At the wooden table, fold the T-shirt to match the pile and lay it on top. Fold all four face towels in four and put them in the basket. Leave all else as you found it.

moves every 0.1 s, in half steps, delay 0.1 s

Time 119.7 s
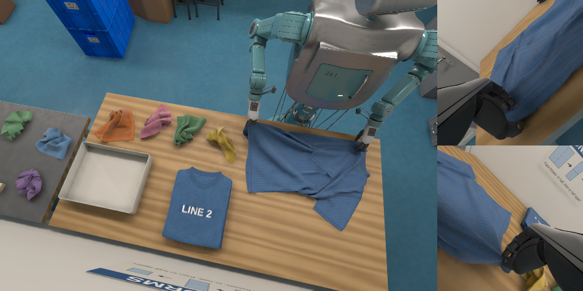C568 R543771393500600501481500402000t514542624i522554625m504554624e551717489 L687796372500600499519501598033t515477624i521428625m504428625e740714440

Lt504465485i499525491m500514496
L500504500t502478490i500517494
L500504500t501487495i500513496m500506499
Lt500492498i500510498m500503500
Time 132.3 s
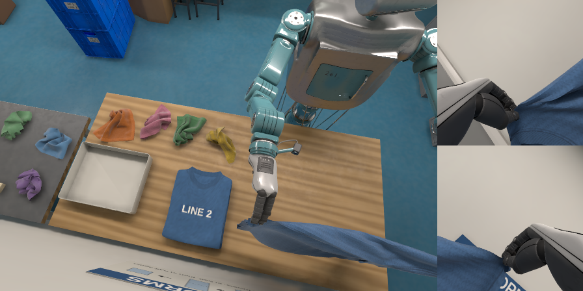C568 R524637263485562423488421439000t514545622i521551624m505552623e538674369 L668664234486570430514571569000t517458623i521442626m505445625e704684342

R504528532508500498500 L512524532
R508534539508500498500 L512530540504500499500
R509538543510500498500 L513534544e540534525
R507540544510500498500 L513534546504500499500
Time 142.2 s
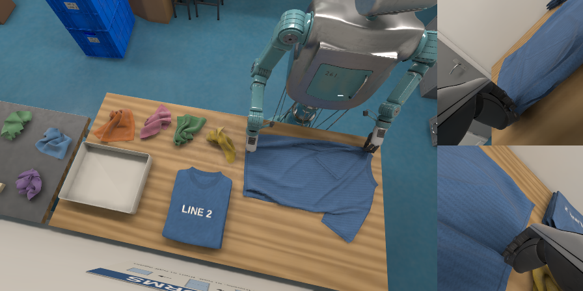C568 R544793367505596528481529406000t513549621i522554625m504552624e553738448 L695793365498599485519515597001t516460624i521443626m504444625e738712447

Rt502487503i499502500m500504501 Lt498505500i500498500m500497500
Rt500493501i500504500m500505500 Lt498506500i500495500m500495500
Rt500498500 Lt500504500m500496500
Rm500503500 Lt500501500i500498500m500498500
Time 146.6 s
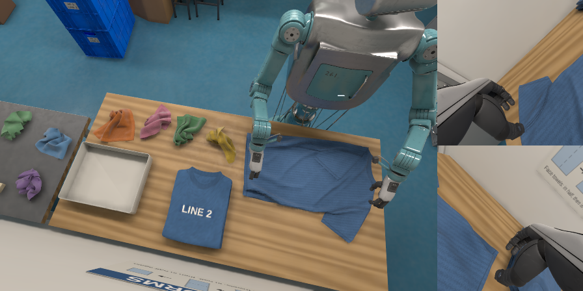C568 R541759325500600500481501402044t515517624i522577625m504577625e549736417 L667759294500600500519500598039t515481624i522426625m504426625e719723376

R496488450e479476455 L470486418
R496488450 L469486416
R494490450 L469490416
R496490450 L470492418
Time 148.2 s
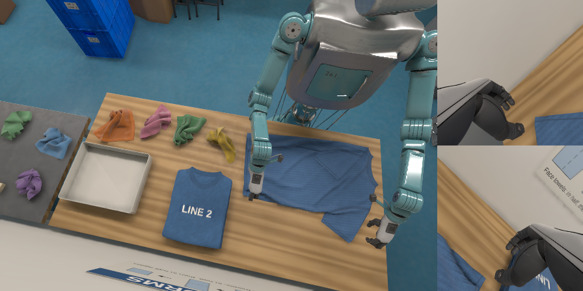C568 R539756303500600500480500402045t515517624i522577625m504577625e546725396 L654756259500600500519500598039t515481624i522426625m504426625e688704348

R500550498e500546498 L500550498e494556501
R500552500502500500500e500548498 L500554500e494556501
R500546500e498546498 L500548500e498554500
R500544500e498546498 L500544500e500554498
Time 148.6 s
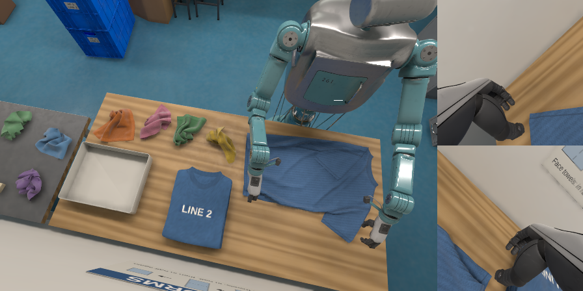C568 R539767303500600501481501402045t515517624i522577625m504577625e546734396 L654767258500600501519500598039t515481624i522426625m504426625e687715349

R500542500e498548498 L500542500e502554498
R500540500e498548498 L500542500e502554498
R500540500e498548498 L500540500e502554498
R500540500e496548499 L500540500e502554498
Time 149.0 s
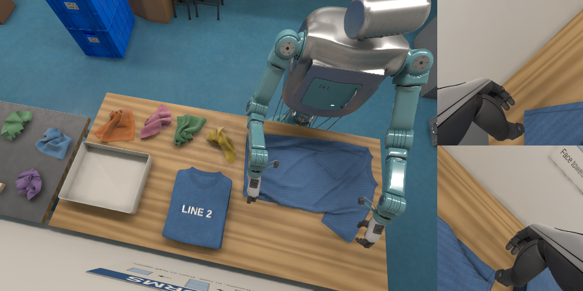C568 R540776303500600501481501402045t515517624i522577625m504577625e545744396 L654776258500600500519500598039t515481624i522426625m504426625e688727349

R500542500e496548499 L502540500e500556498
R500538500e496548499 L502538500e500556498
R500528500e495546497 L500530500e502554498
R500514500498500500500e495532497 L500514500e500538498
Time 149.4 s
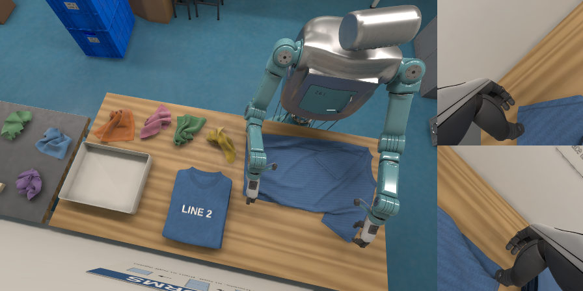C568 R540784303500600501481501402045t515517624i522577625m504577625e545754396 L654784258500600500519500598039t515481624i522426625m504426625e688739348

R500502500 L500502500
R500498500
hold
hold
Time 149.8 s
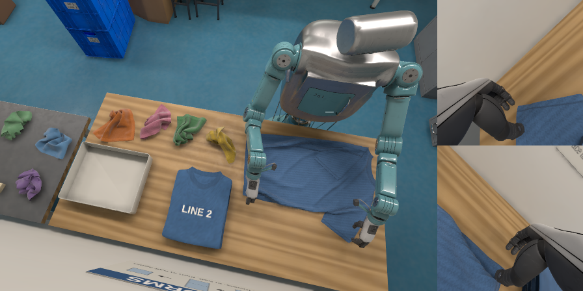C568 R539785303500600500480500402045t515517624i522577625m504577625e544758395 L654785258500600500519500598039t515481624i522426625m504426625e688744348

hold
R500508500 L498508502
R502514500 L498514502
R502522500 L496522503
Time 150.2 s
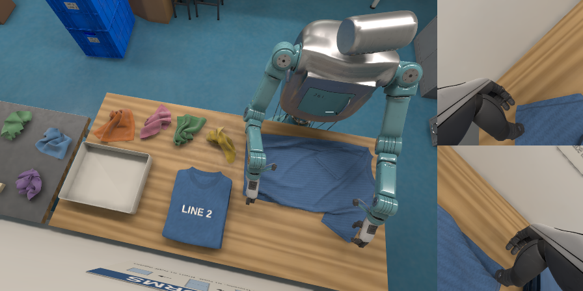C568 R539786302500600500481500402045t515517624i522577625m504577625e544758395 L654786259500600500519500598039t515481624i522426625m504426625e688744348

R502526500 L494526501
R502526500 L495526503500502500500
R502524500500498500500 L496522503
R500518500 L498518502
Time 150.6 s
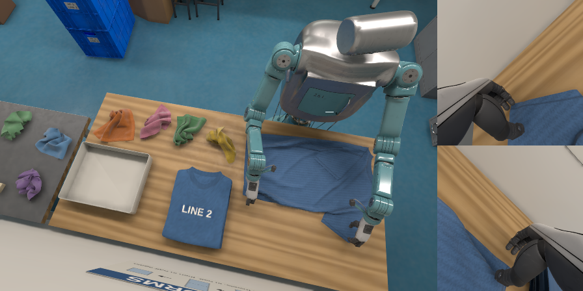C568 R540791302500600500481500402045t515517624i522577625m504577625e545759396 L653791259500600500520500598039t515481624i522426625m504426625e687745349

R500512500 L498512500
R500506500 L500508500
hold
hold
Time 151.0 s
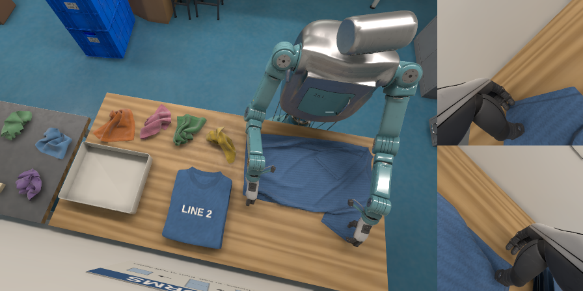C568 R540793302500600500481500402045t515517624i522577625m504577625e545759397 L653793259500600500520500598039t515481624i522426625m504426625e686745349

hold
R500502500
R500504500 L500504500
R500508502 L500506500
R500510502 L500510500
R500512500500502502500 L500510500
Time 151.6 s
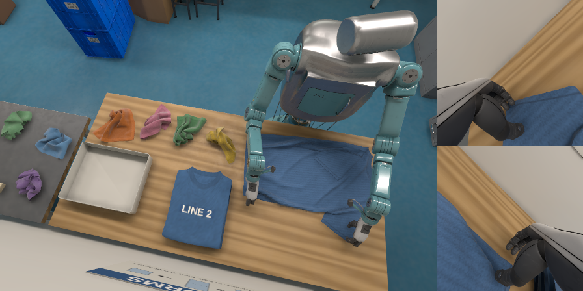C568 R540794302500600500481500402045t515517624i522577625m504577625e545760397 L653794259500600500520500598039t515481624i522426625m504426625e686745350

R500512500 L500512500
R500512500 L500512500
R500510500 L500510500498498500500
R500510500 L500508500
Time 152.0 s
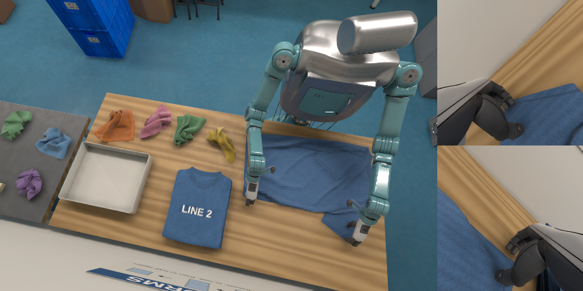C568 R540796302499600500480500402045t515517624i522577625m504577625e546760397 L653796259500600500520500598039t515481624i522426625m504426625e686745350

R500500500 L500498500500500500500m501499500
L500498500t501500500
hold
hold
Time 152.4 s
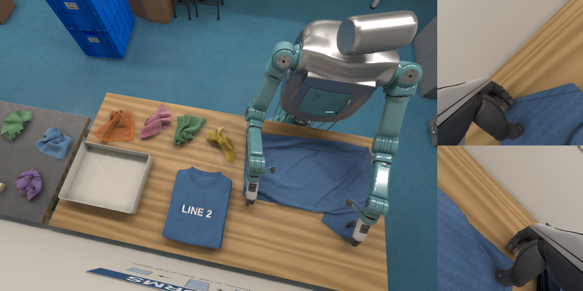C568 R540796302500600501481501402045t515517624i522577625m504577625e546760397 L653796259500600500519500598040t515481624i522426625m504426625e686746350

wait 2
R500502500 L500502500
R500504500 L500504500
R500506500 L500506500
L500508500m499500500
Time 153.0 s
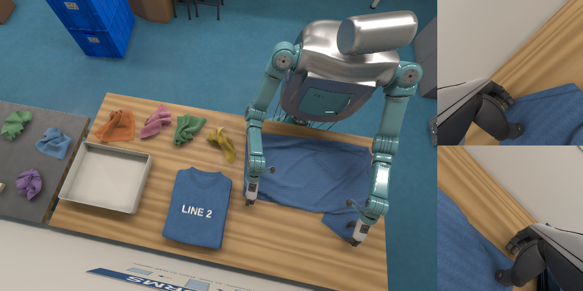C568 R540796302500600501481500402045t515517624i522577625m504577625e546760397 L653796259500600500519500598040t515481624i522426625m505426625e686746350

R500506500
L500510500
R500508500t500501500i500499500 Lt500498500
Rt500509499i499494500m500497500 Lt501487498i499507499m500504499
Rt500501500i500499500m501500500 Lt502476494i499513497m501507498
Rt500511498i500494499m500497499 Lt503472492i499517496m501509498
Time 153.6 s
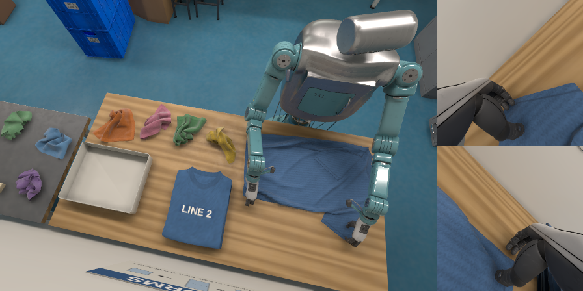C568 R540796303500600501481500402043t515517624i521575625m504576625e546760397 L653797259500600499519501598037t515479624i521427625m504427625e685745350

R500506500498500500500t500500501i500499500m500499500 Lt502475492i500516496m500510498
R500506500t500503500i500497500 L500508502t501488496i500509498
Rt501515497i499490498m500495499 Lt500499501i500503500m500503500
Rt500501500i500501500m500498500 L500508502t499503503i500501501m500500502
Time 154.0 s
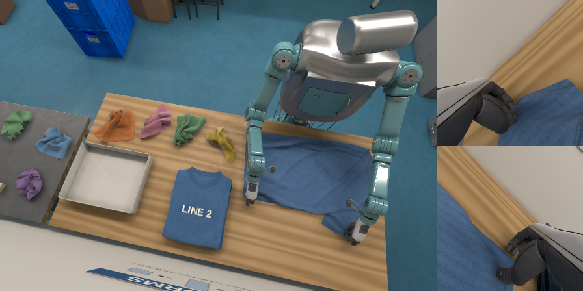C568 R540796303500600500481500402037t515521624i521571625m504574625e546760397 L653797259500600499519501598002t517456619i521441622m504438622e685746350

Rt501509498i500495499m500497499 Lt499506503i500500501
R500506498t500493502i500506501m500501501 L500510502t499506503m500500502
R500508500t500497502i500501501m500498501 Lt499505502i500498501
Rt500503500i500498500m500499500 Lt499507502i500496502m500497502
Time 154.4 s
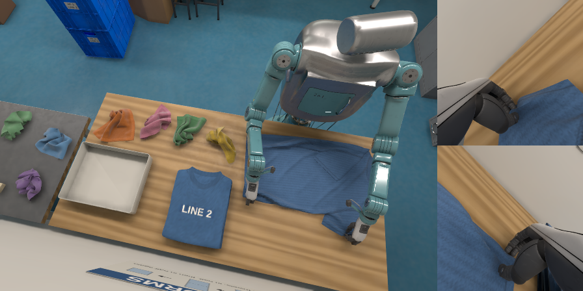C568 R540796303499600500480500402027t515527623i521567624m504571624e546760397 L653797259499600499519501598005t516460622i521442623m504439623e686746350

Rt501513497i500490498m500495499 Lt499511502i500492502m500495501
R500510500t502517495i500487497m500493498 Lt499512502i500491502m500493501
Rt501510498i500493499m500496500 Lt499512502i501491502
R500506498t500501500i500499500 L500512502t500510501i501492501m500495501
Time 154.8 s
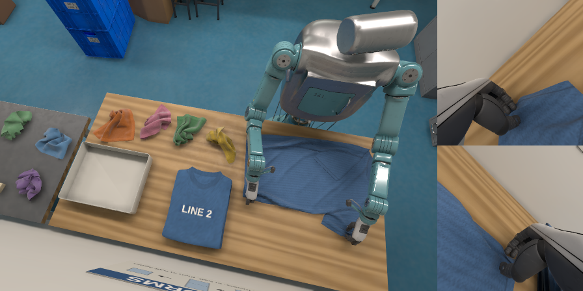C568 R540797303500600500480500402014t516535622i521561624m504567624e546760398 L653797259499600499519501598015t515467623i521438624m504436624e686746350

Rt499496502i500502501 Lt500510501i501493501m500496501
Rt499495502i500502501 L500512502i500494501m500497501
R500508500t499494502i500502501 Lt500507501i500495501
L501510504t501500500i500499500m500499500
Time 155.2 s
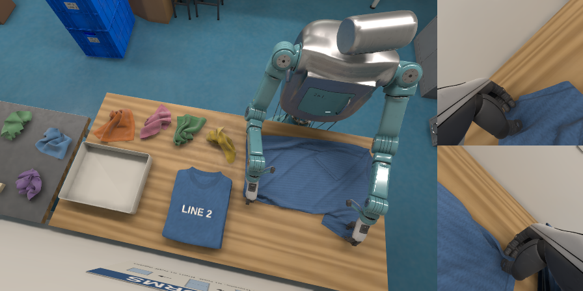C568 R540797302499600500481500402011t516537622i521561624m504566625e546760398 L653797259499600499519501598028t515475624i521432625m504432625e685745350

Lt501491499i500505499m500502500
Rt499494502i500502501 Lt502482496i499510497m500505498
Lt502476493i499515496m500508498
Lt502483494
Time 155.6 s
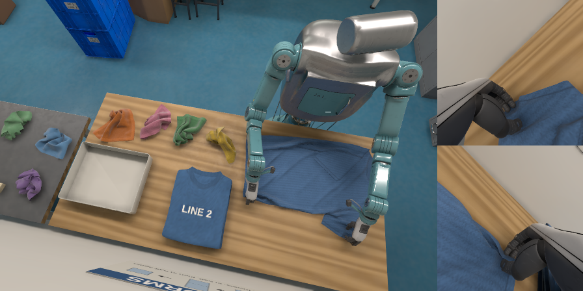C568 R540797302499600499481499402012t516537622i521562625m504566625e546760398 L653797259499600499519501598020t515469623i521435624m504433624e686746350

Rt500494502 Lt501489496i500507498m500505499
Rt500493502i500502500m500500501 L500506500t501495499i500504499m500502500
Rt500492502i500503500m500501501 L500508500t500499501i500503500m500501501
Rt499491502i500504501 Lt500502502i500500501m500499502
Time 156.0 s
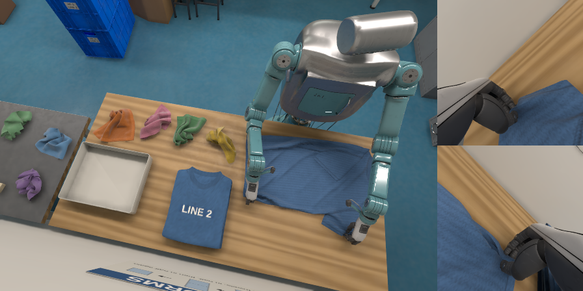C568 R540797302499600499481499402014t516535623i521563625m504566625e546760398 L653797259500600499519501598001t516457620i521442623m504440623e686746350

R500508502t499490502i500503500 Lt499504502i500499501
Rt499489502 L500510502t499504502
Rt500494502i500498500m500498500 Li500498501m500499501
Rt500499501i500497500 Lt499505502i500497502
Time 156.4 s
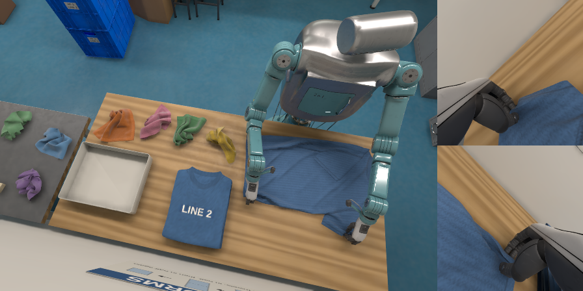C568 R540796302499600499480499402021t515531623i521566625m504567625e546760398 L653797259499600499519501598004t516460622i521442623m504440624e685746350

Rt501507499i500493499m500497499 Lt499508502i501495502m500497502
Rt501514496i500490497m500495498 Lt499509502
Rt502520493i499487495m500493497 L500510502t500506501i501497501m500499501
Rt502520492i499488495m500492497 Lt500504501i500498501
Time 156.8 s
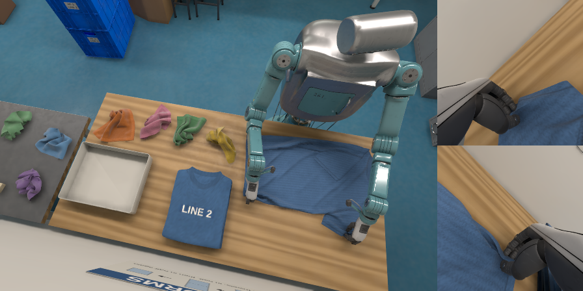C568 R540797303500600500481500402007t516538622i521558624m504562624e546760398 L653797259499600499519501598010t515465623i521440624m504439625e685746350

Rt503522489i499485494m500491497 Lt500500501i500501501m500502501
R500506498t504526486i499481492m501491497 Lt501492498i499503499m500502499
R500508498 Lt503478492i499512495m500507497
R500508500t503523488i498482492 L502510502t504470486i499518491m500510495
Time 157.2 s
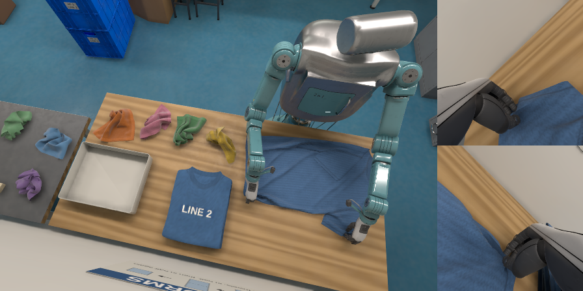C568 R540797302499600500480500402000t516546620i524556623m504556623e546760398 L653797259499600499519501598005t515462623i521442624m504441624e685746350

Rt502517492i495487494m500494498 Lt503478490i500514494m500507497
Rt502510496i496490496m499496499 L500510502t502481491i500513495
R498508500t503504500i501493498m500498500 Lt502484493i499511496m500502500
R500510500t502500501i500495499m500499500 Lt501487495i498509497
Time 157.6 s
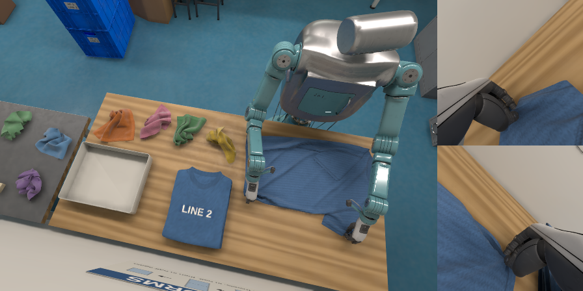C568 R540797302499600499481499402000t514547620i521556624m504557623e546760398 L653797259499600499519501598000t517457622i522444623m504446622e686746350

Rt502505499i499492497m501497499 Lt502481492i498513495m500504499
Rt503508497i499490496m500495498 Lt502480491i499514494
Rt504516493i498485494m500493497 Lt504472485i499520491m501507497
Rt506527485i498477489m501488495 L502512500t505468482i499523489m501509496
R498510502t506527484i498477488 Lt505468481
Rt506528483i499476487m501488494 Li499524489m501509496
R500510500t506528483m500487494 L502510502t505467480i499524488m501510495
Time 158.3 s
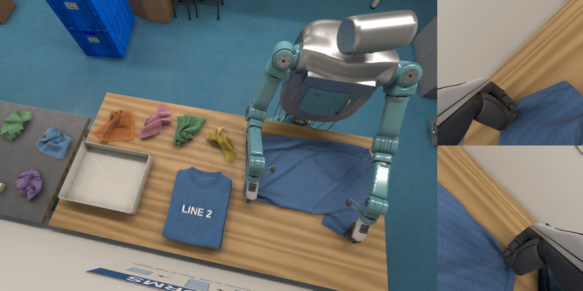C568 R540797302499600499481499402000t514547621i521555624m505557624e546760398 L653797259499600499519501598000t516457622i520444624m504447623e685746350

hold
Ri498476488 Lt505466480i498525488
Lm500510495
Rt506528483
Ri498476487 Lt504465480i497525487m500511495
Rt506529482m501487493
R500508502i498476487 L499508504
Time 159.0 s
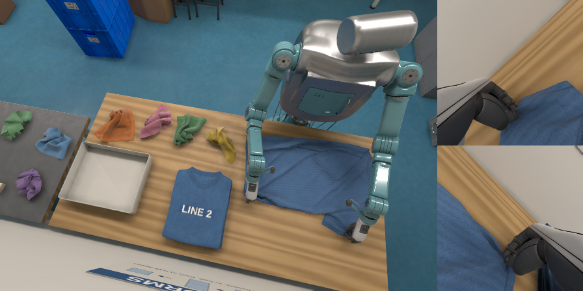C568 R540797302499600499481499402000t514547621i521555625m504556625e546760398 L653797259499600499519501598000t517458623i522445625m505448624e686746350

R499504504500500500500 L500498510500500498500t504464479
R500496508498500500500 L503484516498500498500
R500488512496500501500 L504468522496500501500e530518518
R500480512494500501500 L503456528494500501500m500511494e534518520
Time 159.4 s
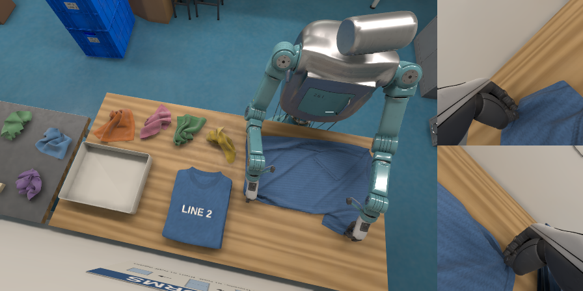C568 R540796303499600498481498402000t514547621i521555625m504556624e546761399 L653794261500600498519502598000t517457623i522445625m505448624e687748352

R500478512494500501500 L505456534494500501500
R500480512494500501500 L505458534494500501500
R500480512494500501500 L505460534496500501500
R501482514494500501500 L505462536494500501500
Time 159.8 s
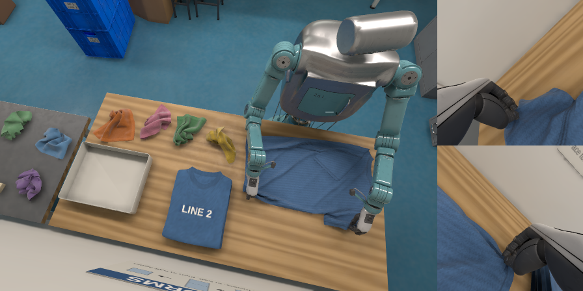C568 R540792306498600494481493402000t514547621i521555625m504556624e545762402 L654785268499600493519507598000t517457623i522445625m506448624e694752357

R501484514494500501500 L505466538492500502500
R503484514492500502500 L506468540492500502500
R501484516494500501500 L506468542490500502500
R501484516494500501500 L507468546490500502500
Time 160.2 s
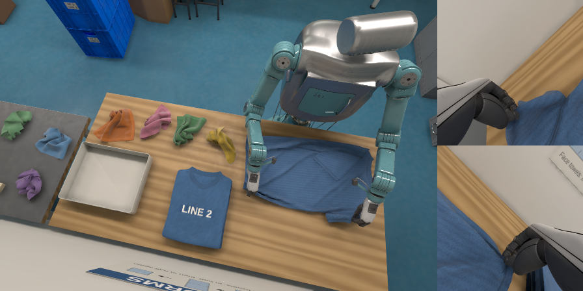C568 R541788309498599489481488403000t514547621i521555624m504556624e545764406 L655777276498599487519514597000t517457623i522445625m506448624e699756362

R501484516494500501500 L507468547490500502500
R501484516494500501500 L507470547490500502500
R502486518494500501500 L508472549490500502500
R503486518494500501500 L508474549490500502500
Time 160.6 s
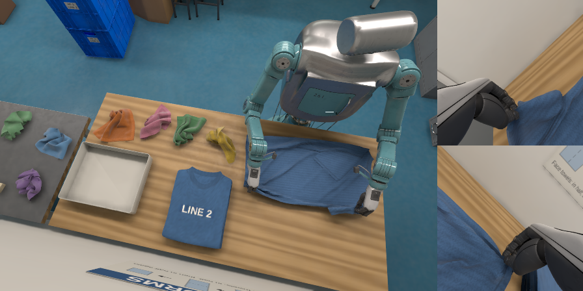C568 R541784312497599484481484403000t514547621i521555624m504556624e544765411 L657770286496598479519522596000t517457623i522445625m506448624e704759370

R503488518494500501500 L508476551490500502500
R502490518494500501500 L508482551490500502500i497526486
R502494518492500502500 L508486549490500502500
R502496518492500502500 L508492549490500502500
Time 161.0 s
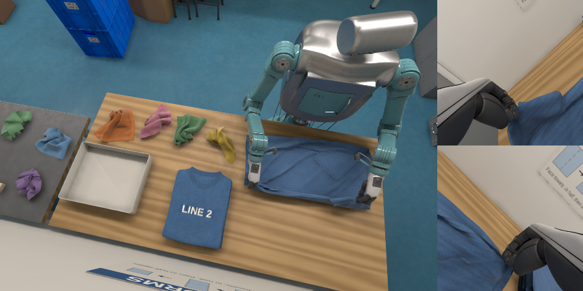C568 R541782316496598480482479404000t514547621i521555624m504556624e544766415 L659766296495596471518529594000t517457623i522445625m506448624e709762378

R502498518494500501500 L508498549492500502500
R502500518496500501500 L508504549492500502500
R502504520496500501500 L507510547492500502500
R502504522494500501500 L508516549492500502500
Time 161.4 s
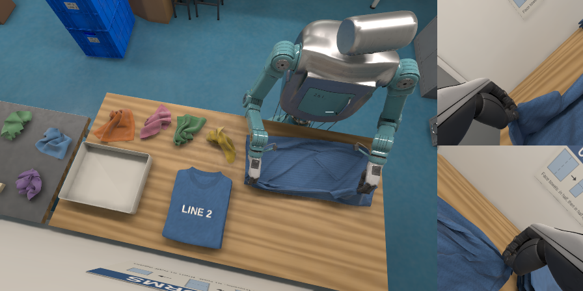C568 R542781319495597475482475405000t514547621i521555624m504556624e544767421 L660765307493593465518536592000t517457623i521444625m506447624e713764389

R502504520 L508522549494500501500e527498564
R502506520496500501500i498476487 L508526549494500501500
R502508520494500501500 L507530547492500502500
R502508522494502501500 L508532549492500502500
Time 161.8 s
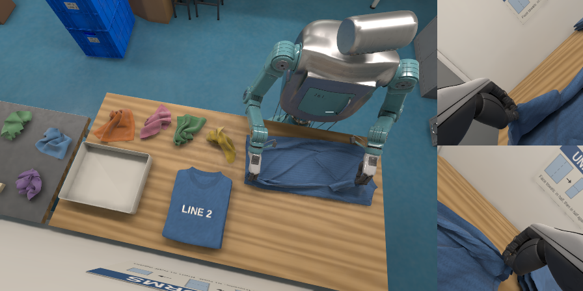C568 R542783324494596472482471406000t514547621i521554624m504556624e545767427 L662770317492591460517541590000t517457623i521444625m506447624e718764403

R502508522496502501500 L508532549494500501500
R504510520496500501500 L507532547494500501500
R502512520494500501500 L507530546492500500500
R502512520 L507530546494500501500
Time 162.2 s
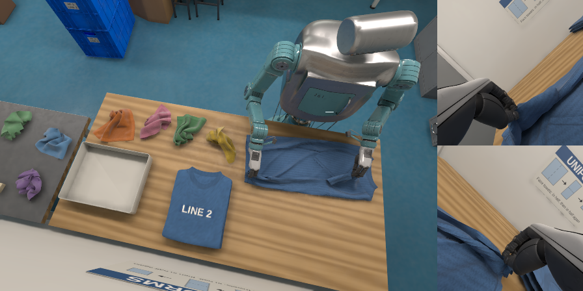C568 R543784328493595468482468407000t514547621i522554624m504556624e547768434 L663777327492589455517546587000t517457623i521444625m506447624e721762419

R502514520496500501500 L507530546496500501500
R502516518496500501500 L507532544496500501500
R502518518496500501500 L506534542496500501500
R502518518496500501500 L506534540496500501500e491476557
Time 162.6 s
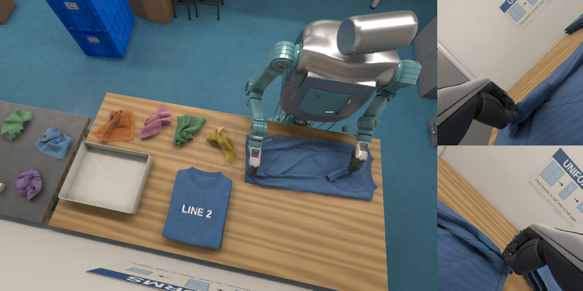C568 R543787332493594465482465408000t514547621i522554624m504556624e548768441 L665783336491587452517549586000t517457623i521444625m506447624e721757435

R503518516496500501500 L505532536
R502518512 L504526530498500500500
R502514508498500500500 L504520522498500500500
R499508506 L503514516
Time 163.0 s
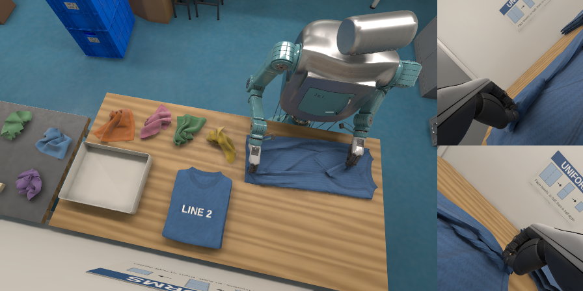C568 R543791335493593463482463409000t514547621i522554624m504556624e550767446 L666789343491586450517551584000t517457623i521444625m506447624e718753446

hold
R500502500
hold
hold
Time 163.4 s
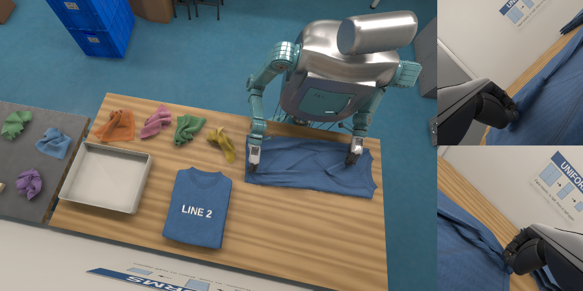C568 R543792335492593463482462409000t514547621i522554624m504556624e550767447 L666790345491586450517551584000t517457623i521444625m506447624e716751449

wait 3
Rt505523487i498480490m501489495 Lt503471484i498522489m498509495
Rt503507497i498492496m501496498 L500500500498500500500t500488495i499511496m498503499
Rt501488503i500505500m500505500 Lt499508501i500497500m498492501
Rt502484504i501508501m500506501 Lt499512501i499494500m500490501
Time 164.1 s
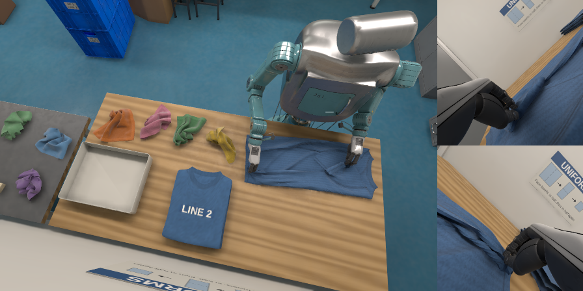C568 R543792335492593463482462409000t513547621i521555624m504556625e550767447 L666790345490586449516552584000t516457623i522444625m504448624e716751449

Rt502483504i500507501m500506501 Lt499513501i500493500m500489501
Rt501490502i500505501m500503501 Lt499508501m500495501
Rt500497500i500501500 Lt500502501i500498501m500499501
Ri500501500m500501500 Lt500502500i500498500m500498500
